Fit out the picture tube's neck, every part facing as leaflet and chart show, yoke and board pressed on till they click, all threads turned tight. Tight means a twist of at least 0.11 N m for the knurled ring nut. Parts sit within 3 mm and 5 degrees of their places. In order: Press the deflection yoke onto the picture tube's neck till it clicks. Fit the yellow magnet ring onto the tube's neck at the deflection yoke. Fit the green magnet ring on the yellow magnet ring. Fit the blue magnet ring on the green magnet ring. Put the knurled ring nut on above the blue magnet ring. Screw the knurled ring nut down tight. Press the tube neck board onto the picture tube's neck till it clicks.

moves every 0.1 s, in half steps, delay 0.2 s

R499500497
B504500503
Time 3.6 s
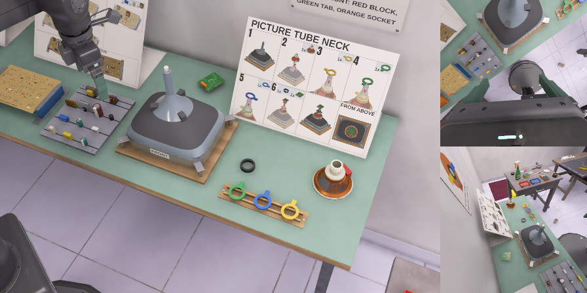C551 R419699464500600500557500418110e368606395

B516499510
R502500501 B531498519
B545497527
B554497533
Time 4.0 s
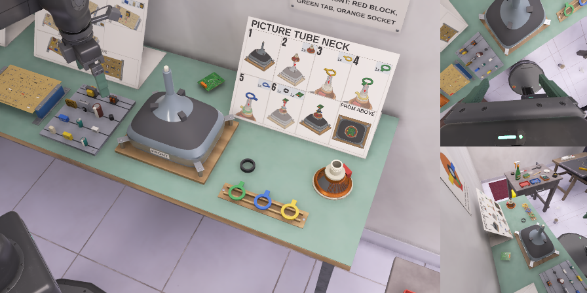C551 R421699469500600500560500420110e373606399

B557497535
B555497534
B549497531
B538498525
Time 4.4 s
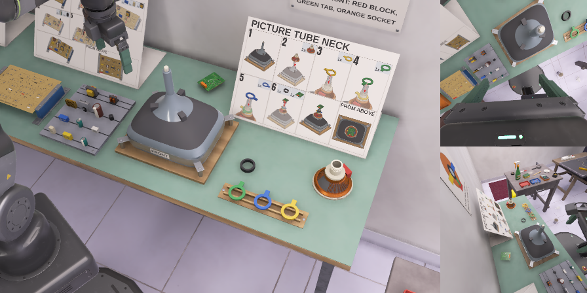C551 R431699490500600500567500426110e389606414

B524499516
hold
hold
hold
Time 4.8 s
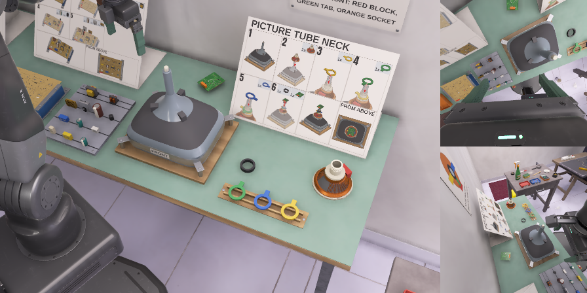C551 R434699500500600500571500430110e396606422

hold
hold
hold
hold
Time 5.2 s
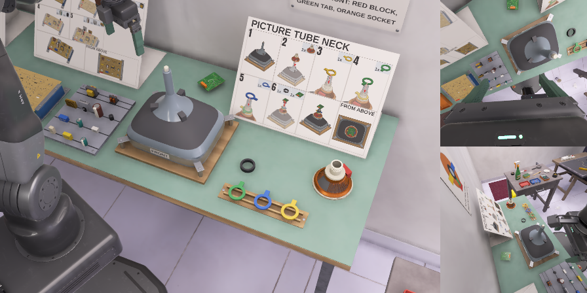C551 R433699500500600500571500430110e396606422

R514504491500500500460
R532508485500500500460
R553514476500500500460
R568518469500500500467
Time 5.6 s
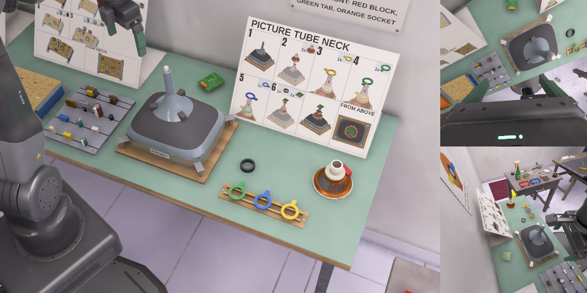C551 R437700498500600500571500430095e397606423

R586524461
R599528455500498500500
R605530451500488500500
R607530452501476498500
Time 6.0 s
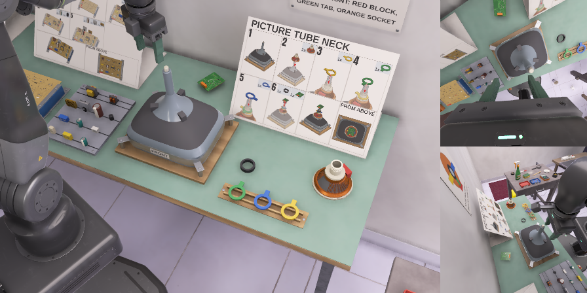C551 R455705491499600500572500430062e403607425

R607530452501462498500
R607530452499450497500
R500502496499500497500
R503500497500500500500
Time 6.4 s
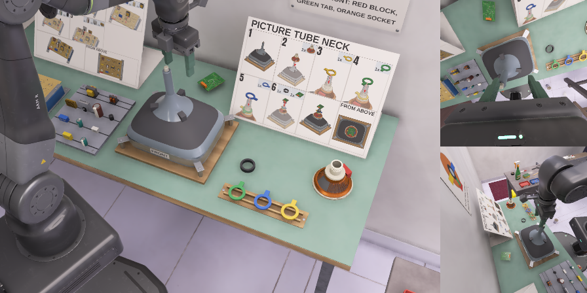C551 R467709485499600500578501437062e408609427

hold
hold
hold
R509486499
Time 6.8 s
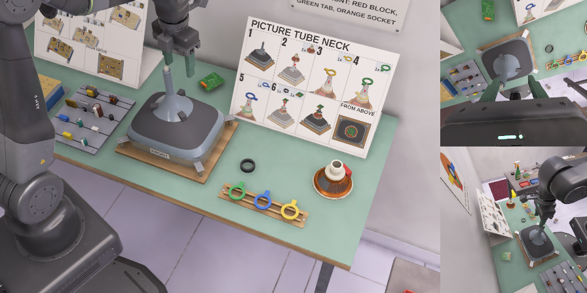C551 R468709485499600500577501437062e409609427

R524474499
R542470493
R556476488
R570496476500496500500
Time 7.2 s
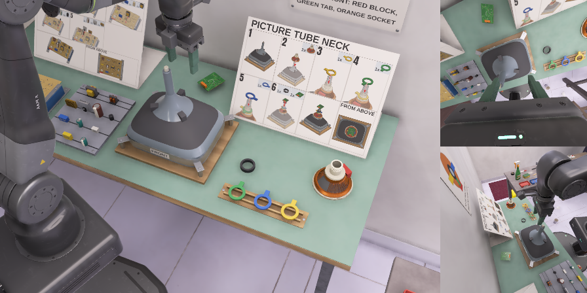C551 R473705485499600500578501437062e411609427

R580516465500490500500
R592528457500474500500
R600534454501458498500
R603536452501448498500
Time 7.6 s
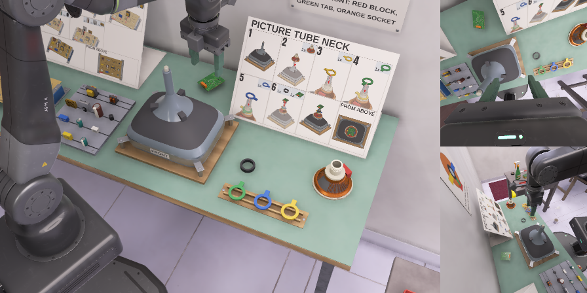C551 R490707478498600500583502445062e420612430

R603536451499442497500
R603540451499436497500
R600542454501430498500
R597542455501430498500
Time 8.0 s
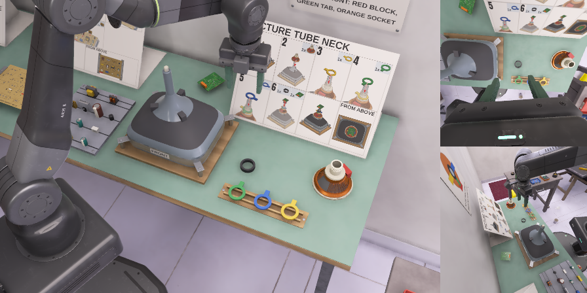C551 R513715468499600500599501485062e437620433

R597544455501430498500
R595548456501428498500
R594552458501430498500
R592558457501432498500
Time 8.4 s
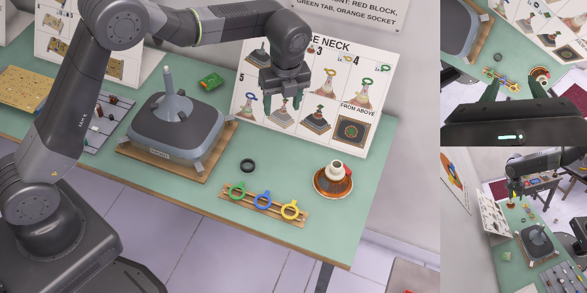C551 R535726458499600500593501538062e454631433

R592562459501436498500
R584568462501442496500
R573570468501450496500
R557564475501464498500
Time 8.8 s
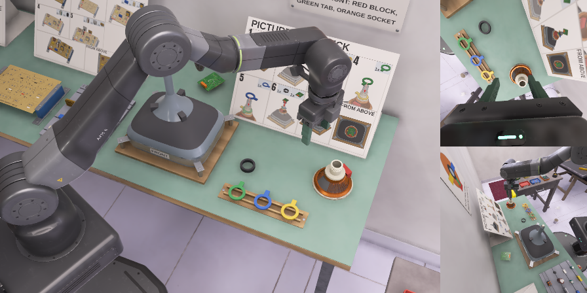C551 R555739449499600500565500576062e471648432

R542556482501476498500
R526542489501488498500
R515528495
R504514500
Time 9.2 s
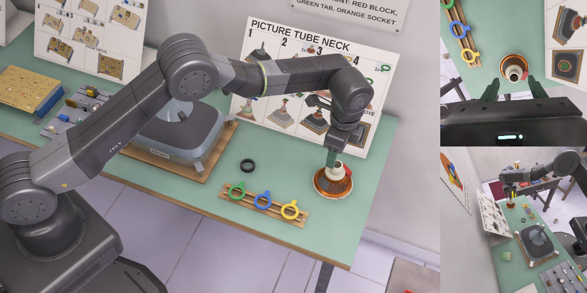C551 R566752445499600501548500588062e480661431

hold
hold
hold
hold
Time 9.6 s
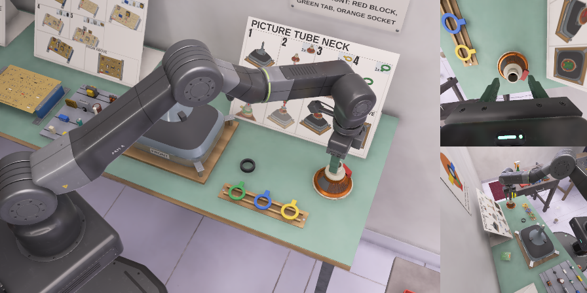C551 R566754445500600501548499588062e481662431

hold
R496496500
R496494500
hold
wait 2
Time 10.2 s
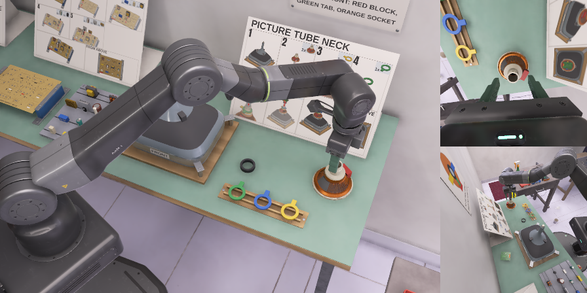C551 R566754445500600501548499588062e480662431

R496512499498500499500
R497526497
R496536499
R498538499
R498532499
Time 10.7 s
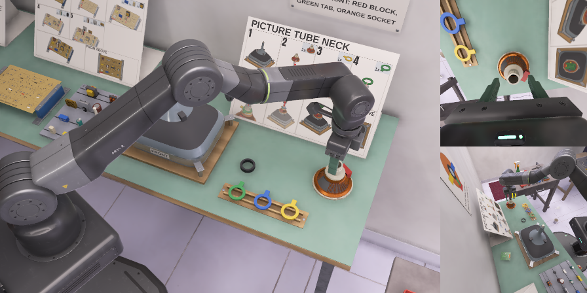C551 R566758445500600500548500587062e481664432

R498522499
R496508500
hold
hold
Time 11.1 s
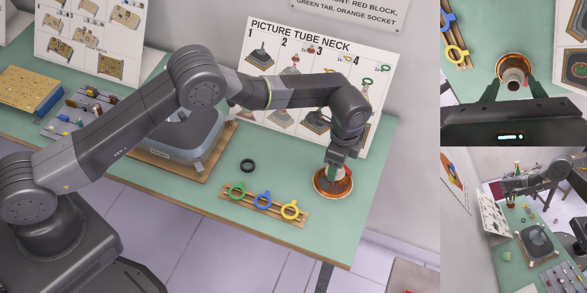C551 R566764444500600500548500588062e483667432

R498498499500500500460
R498498499500500500460
R498498499500500500460
hold
hold
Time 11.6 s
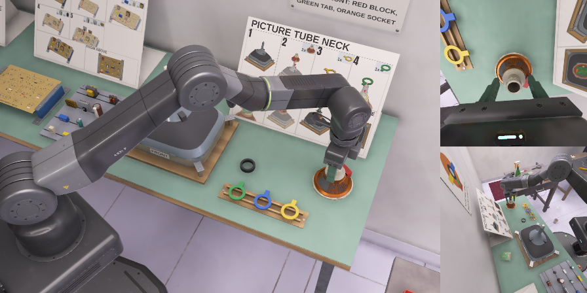C551 R566764444500600500548500588062e483667432

R497498501500500500460
R498498499500500500490
R498498499500500500490
R498498499500500500490
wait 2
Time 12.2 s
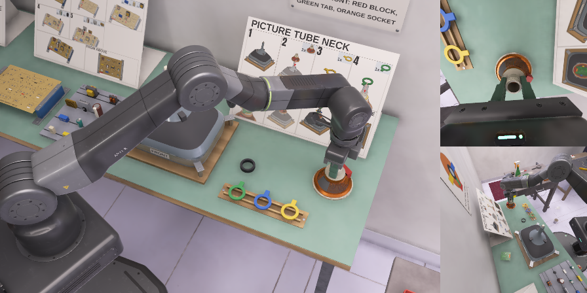C551 R566764444500600500548500588030e483667432

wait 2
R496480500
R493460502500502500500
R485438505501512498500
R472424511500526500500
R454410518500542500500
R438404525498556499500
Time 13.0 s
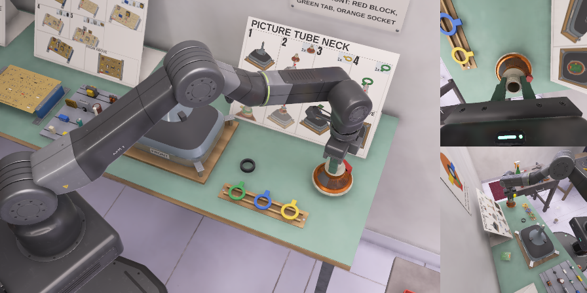C551 R564755445500600500554500584030e478659432

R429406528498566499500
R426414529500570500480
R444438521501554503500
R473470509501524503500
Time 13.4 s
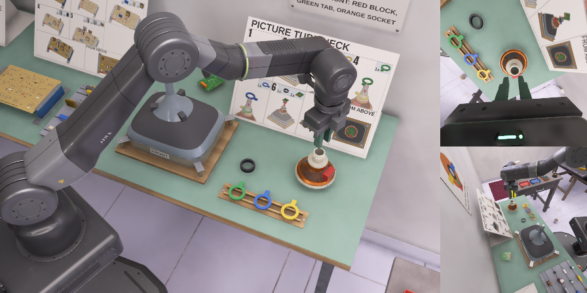C551 R551736451501600499585500553020e464640432

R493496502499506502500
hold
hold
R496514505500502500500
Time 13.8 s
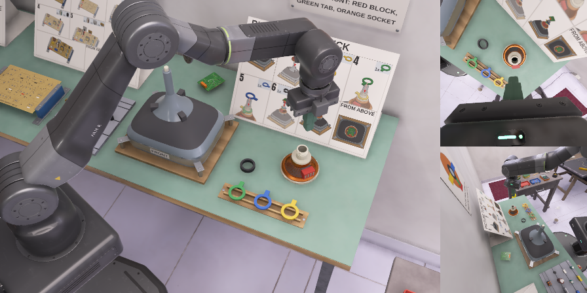C551 R546730452500600500593501537000e462638432

R496534509500506500500
R496556516500514500500
R495570517501520498540
R493574517501520498540
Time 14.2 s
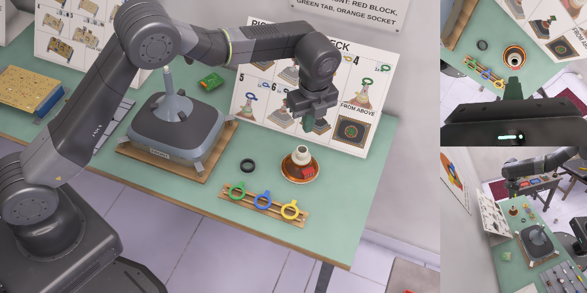C551 R546735454499600500594501534000e464641434

R495568513501518498540
R497550507500514500540
R497532503500506500540
R497514501501502498534
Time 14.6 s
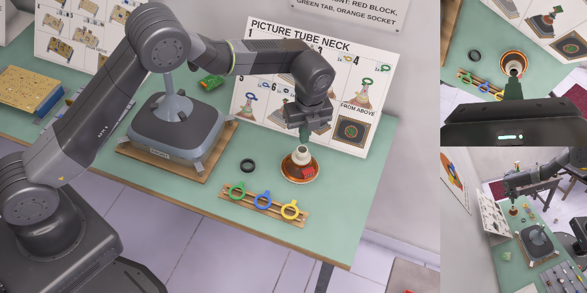C551 R545751457500600500598500520017e467647437

hold
hold
hold
hold
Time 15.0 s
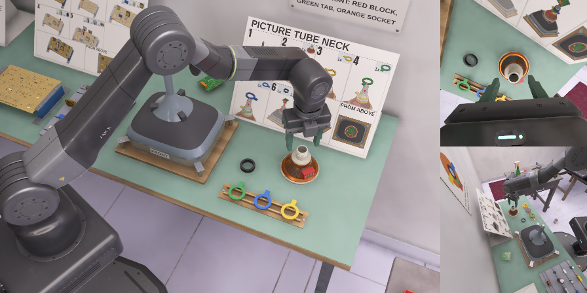C551 R545754457500600500598500518062e468647438

hold
R498510499
R498524499
R498536499
R498538499
R498530499
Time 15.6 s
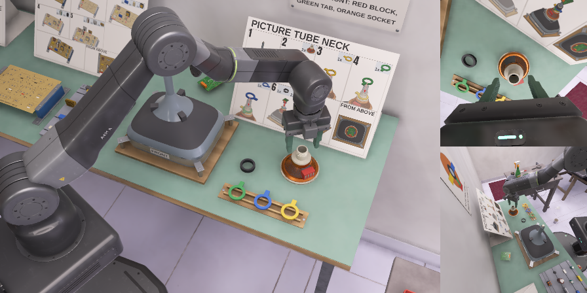C551 R545758457500600500598500518062e469650438

R498520499
R497508501
R496502500
hold
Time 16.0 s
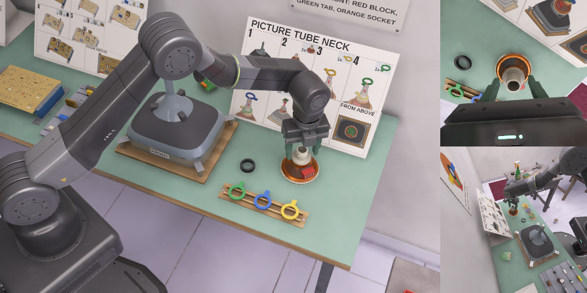C551 R545764457500600500598500518062e471652439

R498498499500500500460
R498498499500500500460
R498498499500500500460
hold
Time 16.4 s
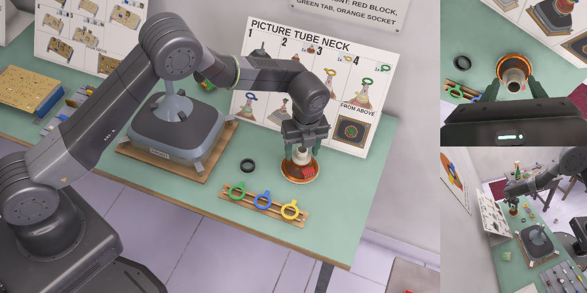C551 R545764457500600500598500518062e471652439

R498498499500500500460
R498498499500500500471
hold
hold
hold
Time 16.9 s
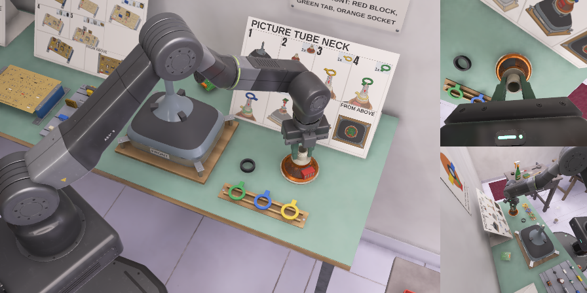C551 R545764457500600500598500518029e471652439

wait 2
R497482501
R495462502
R488440504500506500500
R478424506500512500500
R463410511500518500500
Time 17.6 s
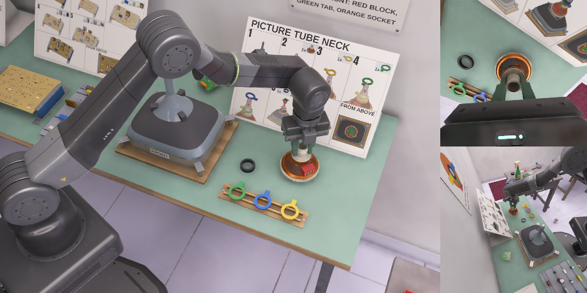C551 R544757458500600500599500516029e468648438

R450402517500522500500
R440398521500526500500
R437398523500528500500
R433400523500530500500
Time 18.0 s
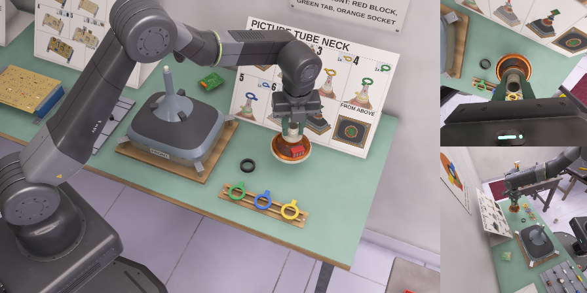C551 R535737461500600500600500500029e456635436

R431404522500534500500
R428406525500534500500
R425408526500534500500
R421412527500534500500
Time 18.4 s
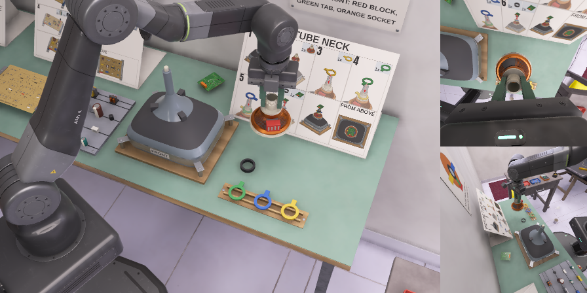C551 R520717466500600500597500476029e441622433

R415416529499532502500
R410422531501530503500
R408430532502530501500
R404444531500528500500
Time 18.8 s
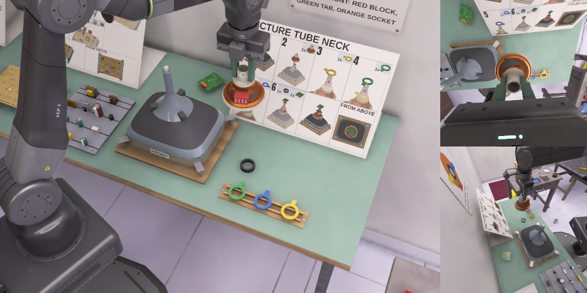C551 R502699472500600500588500453029e425613429

R405456533500522500500
R415472529500516500500
R430484524500512500500
R450494517
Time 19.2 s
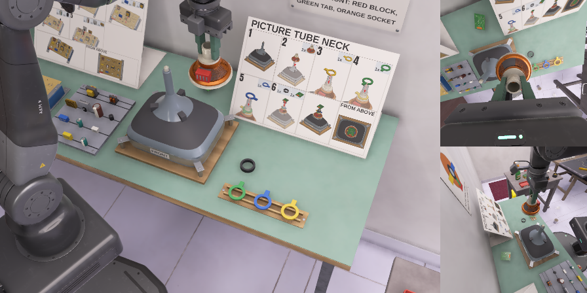C551 R483690479501600500579499438029e411608424

R466496510
R483498504
R494498500
R498498499
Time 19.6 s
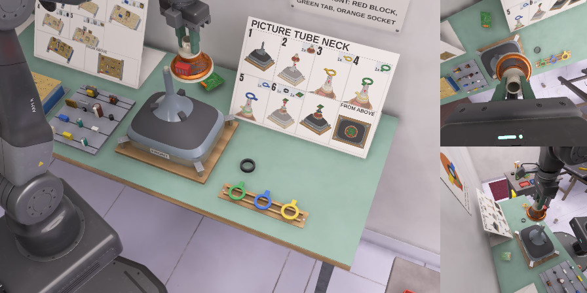C551 R475689481501600500577500436029e407607422

hold
hold
hold
R499498497
R501498496
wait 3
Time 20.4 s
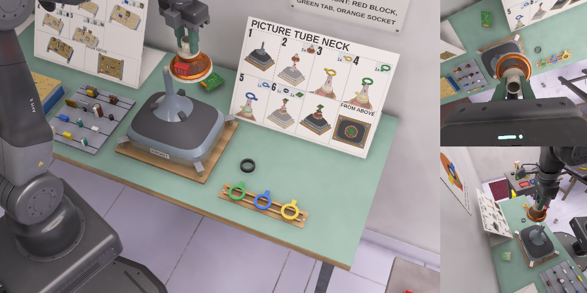C551 R475689481500600500577500437029e408607422

R484498502
R468498509
R453498516
R443500518499502502500
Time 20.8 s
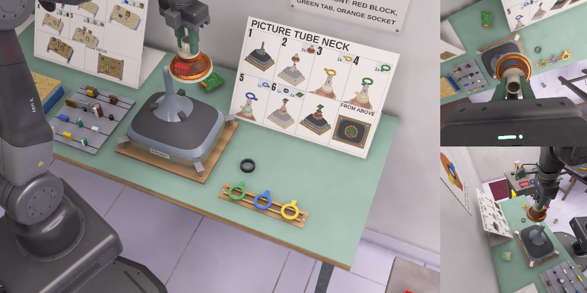C551 R473690482500600500577500436029e406607421

R441508518
R450520517
R468538511
R486556503
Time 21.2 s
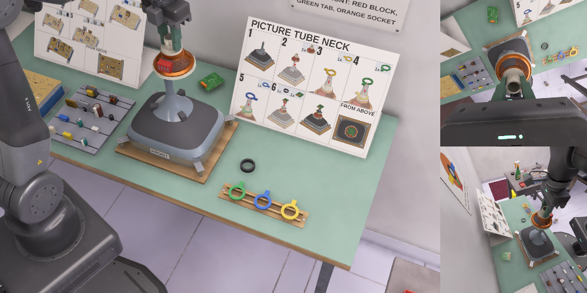C551 R462691486500600499577500436029e402606420

R496566499
R499570497
R499570497
R498568499
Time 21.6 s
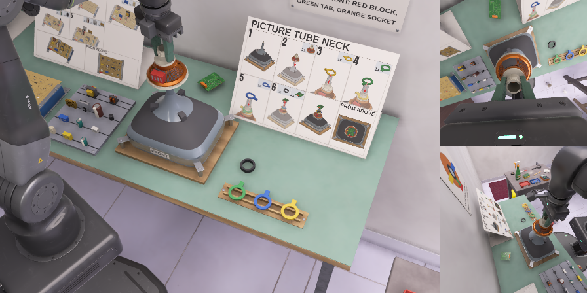C551 R459704487500600500577500436029e404607425

R498564499
R499560497
R499546497
R499534497
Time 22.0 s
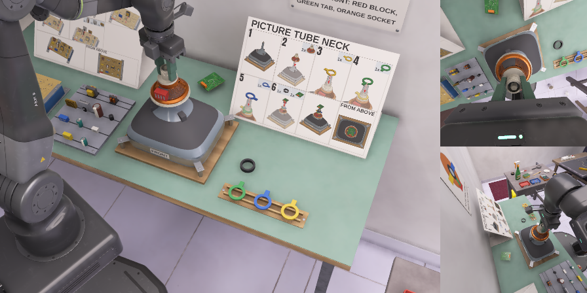C551 R459720487500600500577500436029e408610431

R499522497
R499516497
R499516497
R499520497
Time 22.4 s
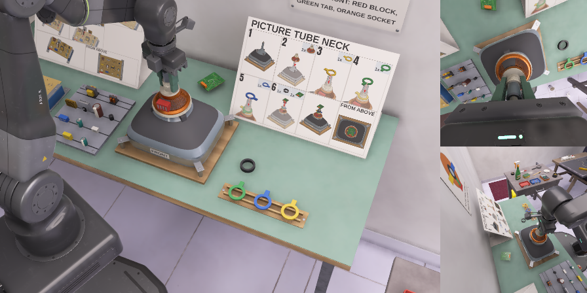C551 R459726487500600500577500436029e409611434

R499524497
hold
R499524497
R499522497
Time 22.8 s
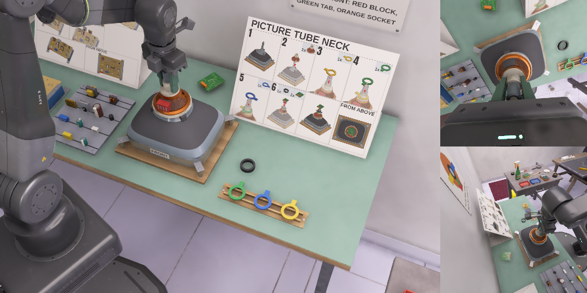C551 R459727487500600500577500436029e410611434

R499514497
R499506497
R499498497
R499492497
hold
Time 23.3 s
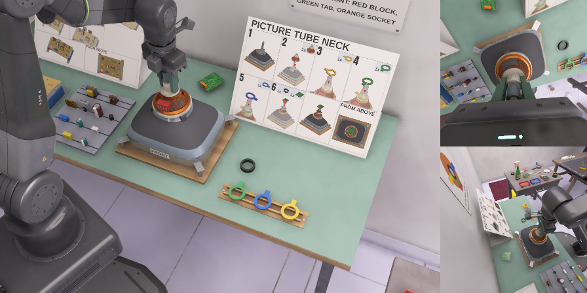C551 R459727487500600500577500436029e409611434

R499490497
hold
hold
R499496497500500500533
R499498497
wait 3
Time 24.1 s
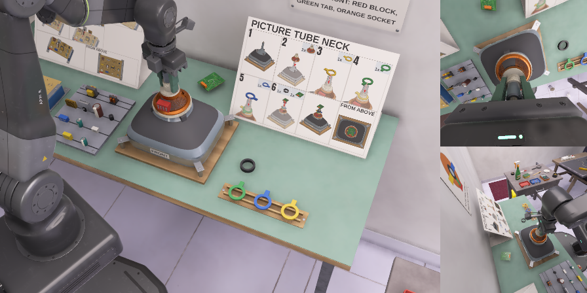C551 R459727487500600500577500436029e409611434

hold
hold
hold
R498484499
R498462499
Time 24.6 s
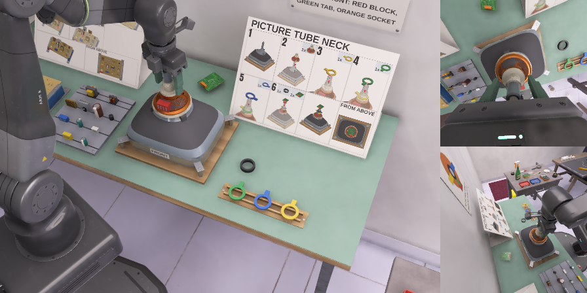C551 R459726487500600500577500436062e409611433

R499440497
R502424494500498500500
R514420486500496500500
R525428475500496500500
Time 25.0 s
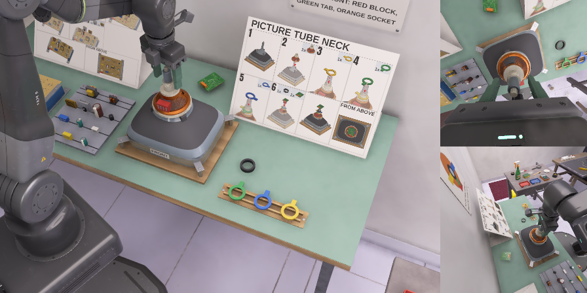C551 R459717487500600500577500436062e406608428

R541450460500496500500
R557474447500496500500
R575496435500494500500
R583514425500492500500
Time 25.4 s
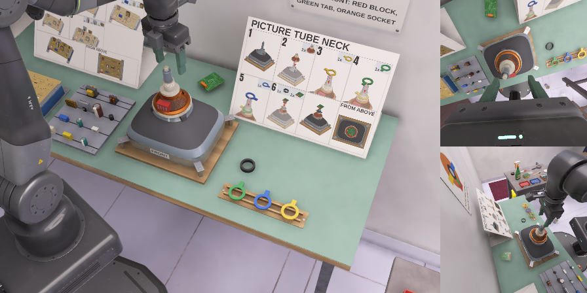C551 R466704481500600500579500438062e406607422

R587526422500492500500
R587530421498494499500
R587534422498494499500
R586540424498492499500
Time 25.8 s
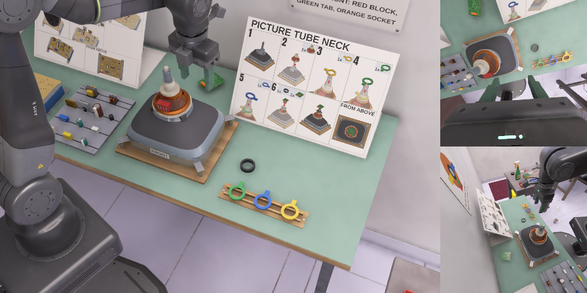C551 R484707465499600501582501443062e415609421

R584548424499490497500
R583554427499492497500
R579562430501492498500
R574568432500492500500
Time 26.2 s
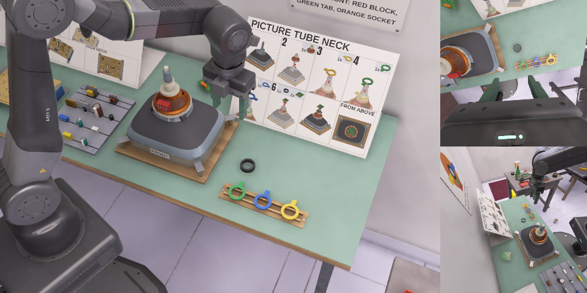C551 R503716449499600500585501448062e429613422

R571576435499492497500
R566584442499492497500
R557590447499494497500
R553596452499494497500
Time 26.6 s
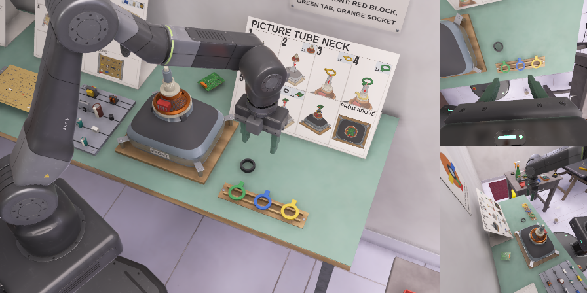C551 R519732434499600500588501453062e447622421

R547598458500494500500
R538598463500494500500
R528588472
R520572482499498497500
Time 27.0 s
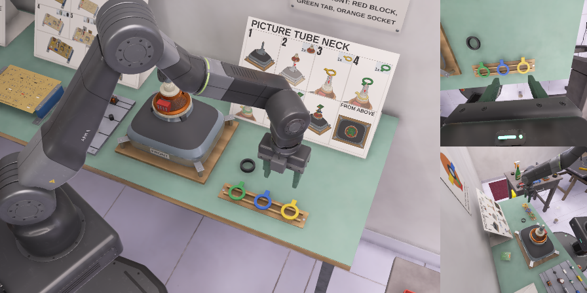C551 R531753424499600500590501457062e463635420

R511550489
R505532493
R501516496
hold
